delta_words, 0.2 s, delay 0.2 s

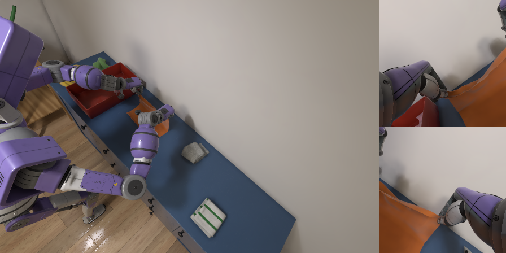R 14 861 606, 19 95 24, 58 -31 76, 0, tips 14 38 125, 17 51 125, 6 45 63, -10 43 56. L -156 860 760, 23 95 21, -70 31 -64, 0, tips 14 -39 125, 17 -51 126, 6 -45 62, -10 -44 56. Base. Camera 1000, 14 83 53, 99 -16 0

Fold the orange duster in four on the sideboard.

R left 12 down 22 near 14 tipnear 1 cw 1 tipleft 1t505539479i507466479m500500500r500499501 L left 11 down 23 near 11 tipleft 1 open 1t502486495i502513495m500500500r500500500 B500500500
